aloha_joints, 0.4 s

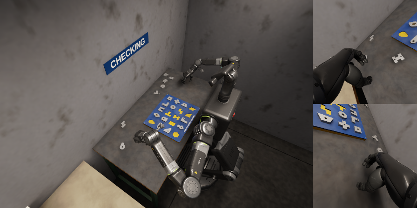R joints 83 86 -95 98 118 -52 -54, 400 -410 919, -1 0 -100, 60 80 0, 55, tips 15 12 124, 24 82 126, 6 82 126, -10 40 66, -21 39 59. L joints 115 105 -95 126 88 -72 13, 331 418 1067, 0 0 -100, -98 18 0, 44, tips 15 -17 124, 24 -76 125, 7 -76 125, -10 -40 66, -21 -39 59. Torso joints 313. Base. Camera -47 797 2050, 37 -54 -76, -84 -54 -3
[2.010, 1.826, -1.652, 2.203, 1.542, -1.257, 0.220, 0.45, 0.015, -0.017, 0.124, 0.024, -0.076, 0.125, 0.007, -0.076, 0.125, -0.010, -0.040, 0.066, -0.021, -0.039, 0.059, 1.447, 1.496, -1.657, 1.711, 2.056, -0.902, -0.948, 0.58, 0.015, 0.012, 0.124, 0.024, 0.082, 0.126, 0.006, 0.082, 0.126, -0.010, 0.040, 0.066, -0.021, 0.039, 0.059, 0.313, 0.000, 0.000, 0.000]

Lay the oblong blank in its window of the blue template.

[2.011, 1.827, -1.652, 2.203, 1.543, -1.258, 0.219, 0.45, 0.015, -0.017, 0.124, 0.024, -0.076, 0.125, 0.007, -0.076, 0.125, -0.010, -0.040, 0.066, -0.021, -0.039, 0.059, 1.536, 1.212, -1.769, 1.600, 1.470, -0.674, 0.122, 0.58, 0.015, 0.012, 0.124, 0.024, 0.082, 0.126, 0.006, 0.083, 0.126, -0.010, 0.040, 0.066, -0.022, 0.039, 0.060, 0.313, 0.000, 0.000, 0.000]
